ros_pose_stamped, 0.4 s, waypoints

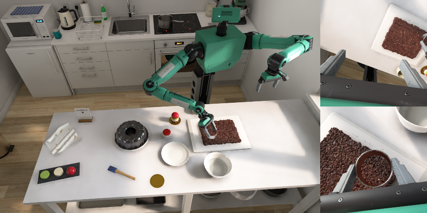R 575 -258 112, 53 32 -79, 51 -86 -1, 71. L 574 70 440, 0 0 -100, 0 -100 0, 110. Base. Camera 1437 -870 1443, -66 18 -73, 29 96 -2
right_pose: {position: {x: 0.5745, y: -0.2579, z: 0.1124}, orientation: {x: -0.912, y: -0.251, z: -0.313, w: 0.089}}
right_gripper: {position: 0.0708}
left_pose: {position: {x: 0.5736, y: 0.0695, z: 0.4396}, orientation: {x: -1.000, y: 0.000, z: 0.001, w: 0.001}}
left_gripper: {position: 0.1100}
base: {forward: 0.0000, left: 0.0000, turn_left: 0.000}

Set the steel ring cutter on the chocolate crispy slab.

right_pose: {position: {x: 0.5345, y: -0.1831, z: 0.1124}, orientation: {x: -0.885, y: -0.334, z: -0.302, w: 0.118}}
right_gripper: {position: 0.0601}
